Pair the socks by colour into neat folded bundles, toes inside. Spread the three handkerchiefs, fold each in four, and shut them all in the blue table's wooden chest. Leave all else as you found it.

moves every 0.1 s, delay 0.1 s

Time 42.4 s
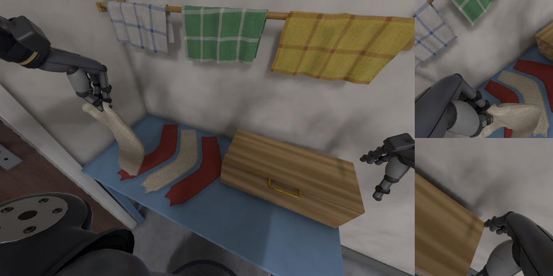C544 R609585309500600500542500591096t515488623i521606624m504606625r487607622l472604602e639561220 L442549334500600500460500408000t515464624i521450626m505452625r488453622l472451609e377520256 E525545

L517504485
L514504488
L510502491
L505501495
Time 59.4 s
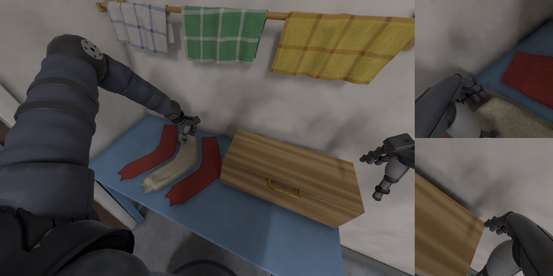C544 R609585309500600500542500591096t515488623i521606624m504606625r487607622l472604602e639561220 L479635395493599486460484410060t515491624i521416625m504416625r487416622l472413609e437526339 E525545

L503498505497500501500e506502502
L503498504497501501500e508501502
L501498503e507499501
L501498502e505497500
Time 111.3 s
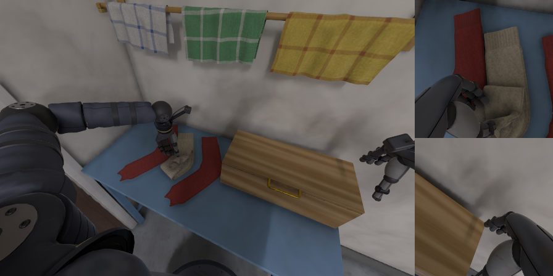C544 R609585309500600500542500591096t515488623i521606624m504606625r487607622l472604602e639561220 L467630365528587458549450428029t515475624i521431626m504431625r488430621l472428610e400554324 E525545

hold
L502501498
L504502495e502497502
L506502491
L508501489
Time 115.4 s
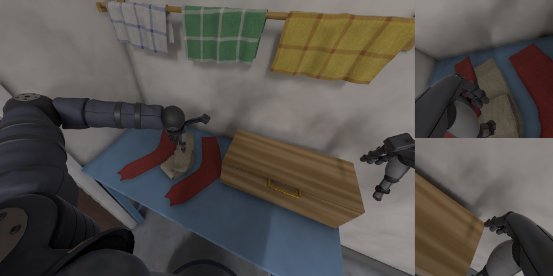C544 R609585309500600500542500591096t515488623i521606624m504606625r487607622l472604602e639561220 L476620367502599487519487403029t515475624i521431626m504431625r488430621l472428610e404551327 E525545

L497500514504504500500
L497500514503504501500
L497501514503503501500
L498501514503503500500
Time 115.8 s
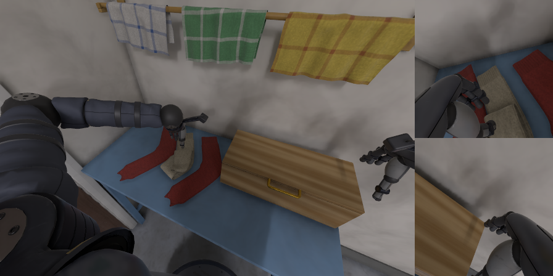C544 R609585309500600500542500591096t515488623i521606624m504606625r487607622l472604602e639561220 L475620373500600492513492401029t515475624i521431626m504431625r488430621l472428610e404550326 E525545

L498502514503503500500
L497502514503503500500
L498502514503503500500
L498501515503502500500
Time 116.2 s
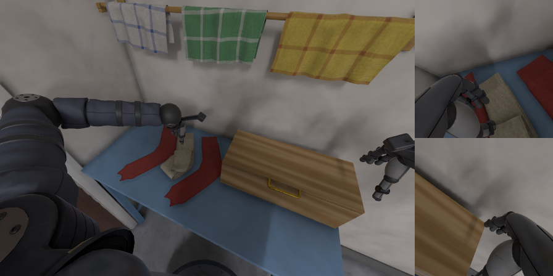C544 R609585309500600500542500591096t515488623i521606624m504606625r487607622l472604602e639561220 L474621380500600496509496400029t515475624i521431626m504431625r488430621l472428610e403551326 E525545

L498502515502502500500
L498503515502502500500
L499502512502502500500
L499501508
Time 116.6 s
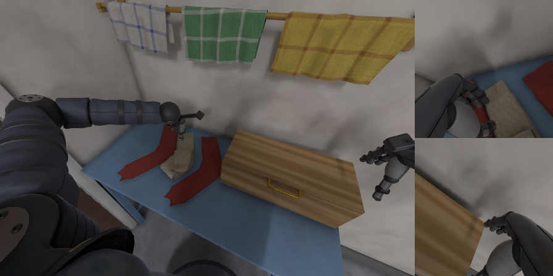C544 R609585309500600500542500591096t515488623i521606624m504606625r487607622l472604602e639561220 L473622386500600499505499400029t515475624i521431626m504431625r488430621l472428610e404551327 E525545

L499501504501500500500
hold
hold
hold
L501501504
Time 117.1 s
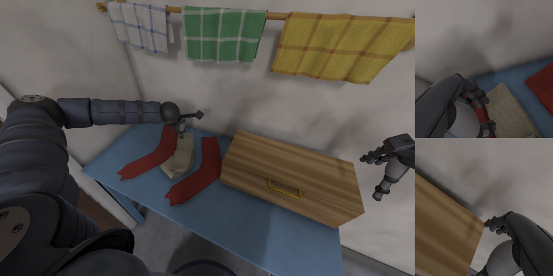C544 R609585309500600500542500591096t515488623i521606624m504606625r487607622l472604602e639561220 L473622387500600500505500400029t515475624i521431626m504431625r488430621l472428610e404552327 E525545

L502503509500501500500
L502505513
L502507515500501499500e507499505
L503508515
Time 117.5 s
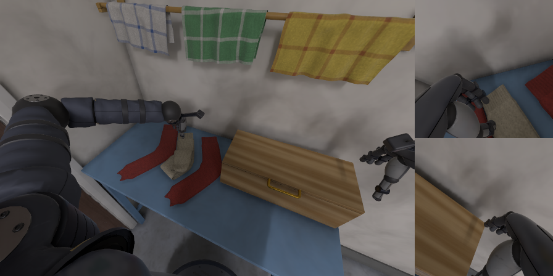C544 R609585309500600500542500591096t515488623i521606624m504606625r487607622l472604602e639561220 L473624392500600500504500400029t515475624i521431626m504431625r488430621l472428610e407552329 E525545

L503509514500501500500
L502510513500502500500
L502511512
L501512510501501500500
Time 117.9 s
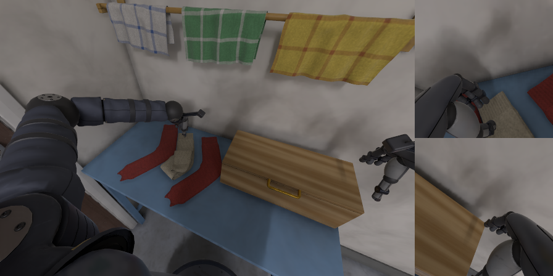C544 R609585309500600500542500591096t515488623i521606624m504606625r487607622l472604602e639561220 L475629398500600500502500400029t515475624i521431626m504431625r488430621l472428610e411554332 E525545

L502512508
L501514506500501500500
L501515506500501500500
L501513504
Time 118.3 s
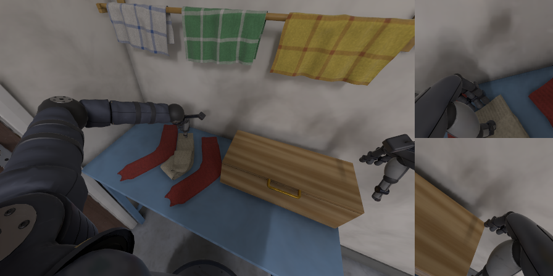C544 R609585309500600500542500591096t515488623i521606624m504606625r487607622l472604602e639561220 L475635402500600500500500400029t515475624i521431626m504431625r488430621l472428610e414557333 E525545

L500510502500501500500
hold
L500501500
hold
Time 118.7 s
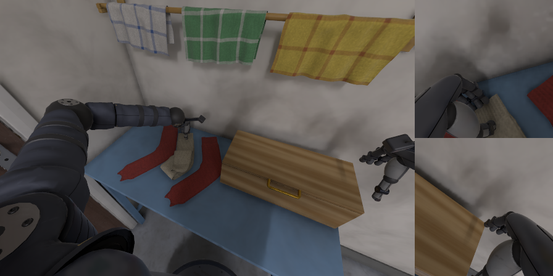C544 R609585309500600500542500591096t515488623i521606624m504606625r487607622l472604602e639561220 L475638403500600500499500400029t515475624i521431626m504431625r488430621l472428610e415558333 E525545

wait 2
L500501500
L500502500
hold
L500501500
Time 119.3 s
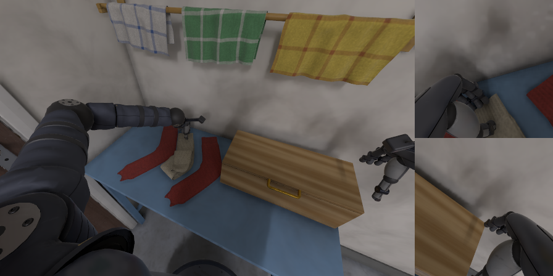C544 R609585309500600500542500591096t515488623i521606624m504606625r487607622l472604602e639561220 L475639403500600500499500400029t515475624i521431625m504431625r488430621l472428610e415558334 E525545

L500501500
L500501500
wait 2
L500501500t500496500i500505500m500504500r500505500l500505500
L500502500
Lt500496500i500505500r500505500l500506499
L500503499t500496500i500506500m500504501r500505500l500506499
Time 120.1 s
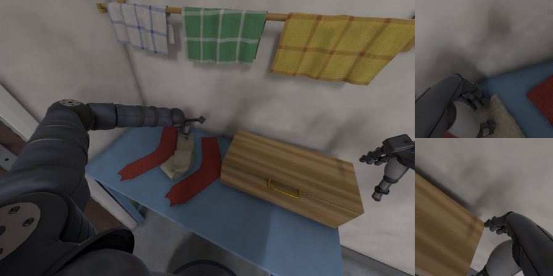C544 R609585309500600500542500591096t515488623i521606624m504606625r487607622l472604602e639561220 L475639403500600500499500400023t515473624i521435626m504434625r488435621l472433610e415559334 E525545

Lt500496500r500505500l500506500
Lt500496500i500506500m500504500r500505500l501505500
Lt500496500i500506500m500505500r500505500l501505500
Lt500496500i500506500m500505500r500505500l500505500
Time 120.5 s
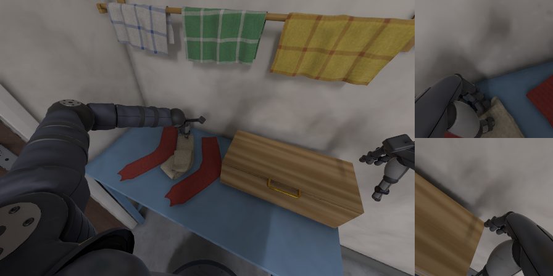C544 R609585309500600500542500591096t515488623i521606624m504606625r487607622l472604602e639561220 L476639403500600500499500400014t515469624i521441626m504438625r487441622l472440609e415559334 E525545

Lt500496500i500506500m500505500r500505500l500505500
Lt500495500i500507499m500505500r500505500l500505500
Lt500495500i500507499m500505500r500505500l500505500
Lt500495500i500506499m500505500r500505500l500505500
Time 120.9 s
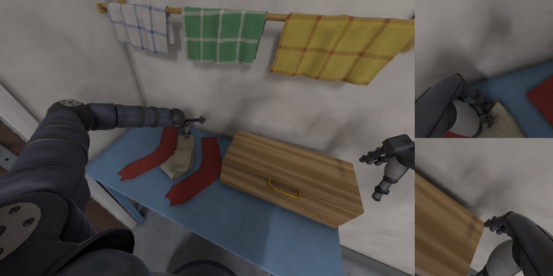C544 R609585309500600500542500591096t515488623i521606624m504606625r487607622l472604602e639561220 L476639403501600500499500400004t515465625i521447626m504444625r487446622l472445609e415559334 E525545

Lt500494500m500505500r500505500l500504500
Lt500493500m500505500r500504500
L499503500t500497499i500502499m500505500
Lt501482494i499510497m500504498
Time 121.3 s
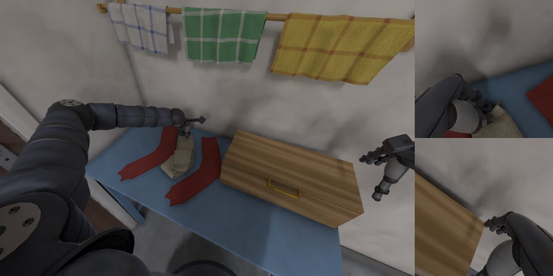C544 R609585309500600500542500591096t515488623i521606624m504606625r487607622l472604602e639561220 L476639403501600500499500400000t515463626i521449626m504450626r487452622l472450609e415559334 E525545

Lt503469486i498517492m500507495
Lt505459479i497522490m501509494
L499502500i497522489
hold
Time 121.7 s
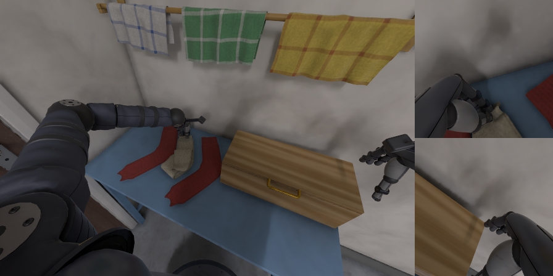C544 R609585309500600500542500591096t515488623i521606624m504606625r487607622l472604602e639561220 L476639403500600500499500400000t515460625i522450626m507450625r487453622l472451609e415559334 E525545

hold
hold
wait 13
L500497499
L500493498501499500500
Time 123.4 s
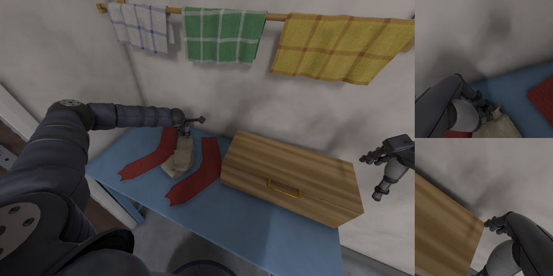C544 R609585309500600500542500591096t515488623i521606624m504606625r487607622l472604602e639561220 L476639403500600500499500400000t515459625i522450626m507450626r487453622l472451609e415558334 E525545

L500489497502499500500
L499486495502500500500
L499485493503500500500
L499486493503500501500
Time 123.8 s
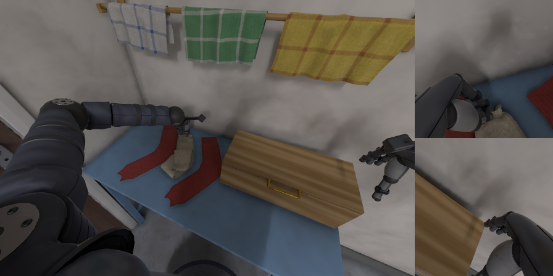C544 R609585309500600500542500591096t515488623i521606624m504606625r487607622l472604602e639561220 L475633401500600504500504400000t515459625i522450626m508450626r487453622l472451609e412557332 E525545

L499487492503500501500
L499487491504501500500
L499487490504501500500
L499488489504501500500
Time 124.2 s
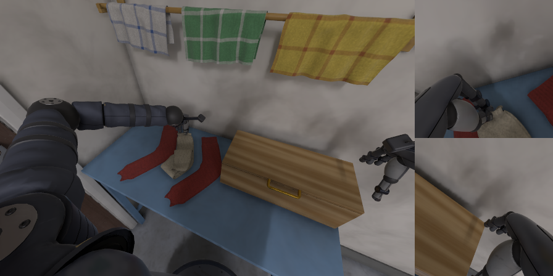C544 R609585309500600500542500591096t515488623i521606624m504606625r487607622l472604602e639561220 L475627397500600509499509400000t515459625i522450626m508450626r487453622l472451609e408555329 E525545

L500489488505502500500
L499490487505502499500
L499491487505502499500
L498493487506502500500
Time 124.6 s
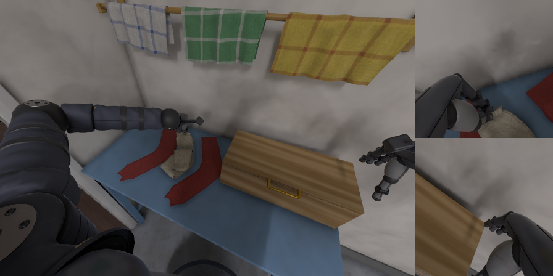C544 R609585309500600500542500591096t515488623i521606624m504606625r487607622l472604602e639561220 L475623392501599516497516401000t515459625i522450626m508450626r487453622l472451609e404555327 E525545

L498495487506502500500
L498496486505502500500
L498497485506502499500
L499497484506502499500e492499493
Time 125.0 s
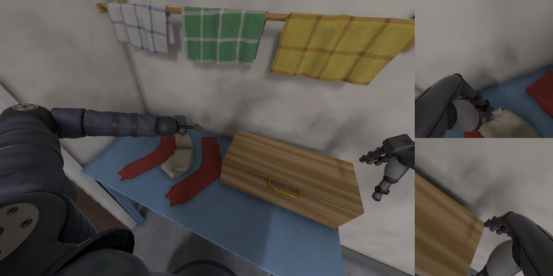C544 R609585309500600500542500591096t515488623i521606624m504606625r487607622l472604602e639561220 L474620386502596526493527404000t515459625i522450626m508450626r487453622l472451609e399555322 E525545

L498498484506503500500e492497493
L498498484507503500500e492501492
L498499483507502499500
L498499483507502499500
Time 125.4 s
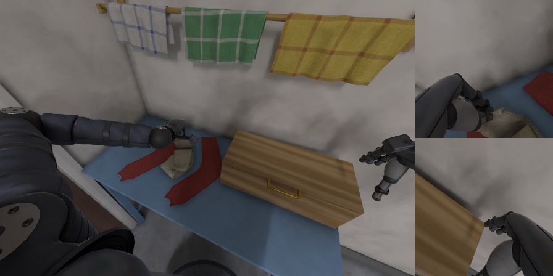C544 R609585309500600500542500591096t515488623i521606624m504606625r487607622l472604602e639561220 L474619379504593536490536407000t515459625i522450626m508450626r487453622l472451609e395556319 E525545

L497499484507503499500
L497501485507503499500
L498502485506502499500
L498504484506502499500
